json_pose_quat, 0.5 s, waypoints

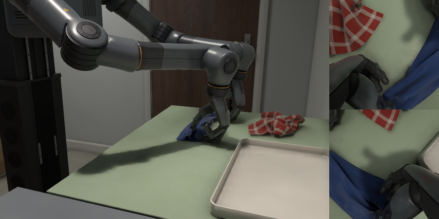R 508 19 30, -69 2 -72, 71 15 -68, 30, tips 17 24 124, 26 73 124, 6 67 122, -13 40 67. L 515 242 29, -70 3 -72, -70 20 69, 30, tips 17 -23 124, 26 -73 124, 6 -65 121, -13 -40 67. Base. Camera 730 -838 333, -35 90 -26, 93 37 0
{"right": {"position": [0.508, 0.019, 0.030], "rotation": [0.290, -0.607, -0.701, 0.236], "gripper": 0.030, "thumb": [0.017, 0.024, 0.124], "index": [0.026, 0.073, 0.124], "middle": [0.006, 0.067, 0.122], "ring": [-0.013, 0.040, 0.067]}, "left": {"position": [0.515, 0.242, 0.029], "rotation": [0.283, 0.583, -0.720, -0.248], "gripper": 0.030, "thumb": [0.017, -0.023, 0.124], "index": [0.026, -0.073, 0.124], "middle": [0.006, -0.065, 0.121], "ring": [-0.013, -0.040, 0.067]}, "base": [0.000, 0.000, 0.000]}

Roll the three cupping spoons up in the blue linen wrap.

{"right": {"position": [0.507, 0.012, 0.056], "rotation": [0.191, -0.636, -0.731, 0.157], "gripper": 0.039, "index": [0.026, 0.071, 0.124], "middle": [0.006, 0.082, 0.127], "ring": [-0.013, 0.040, 0.066]}, "left": {"position": [0.514, 0.248, 0.055], "rotation": [0.189, 0.609, -0.754, -0.162], "gripper": 0.040, "index": [0.026, -0.071, 0.125], "middle": [0.006, -0.084, 0.127], "ring": [-0.013, -0.041, 0.066]}, "base": [0.000, 0.000, -0.001]}
